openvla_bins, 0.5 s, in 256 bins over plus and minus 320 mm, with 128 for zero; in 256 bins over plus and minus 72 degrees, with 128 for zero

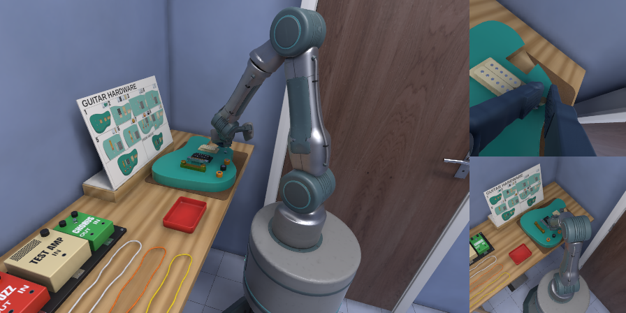R -34 -59 1132, 0 22 97, 99 -11 3, 9. Base. Camera 575, 9 -88 -47

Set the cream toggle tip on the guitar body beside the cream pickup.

127 132 130 129 128 128 0 128 128 128
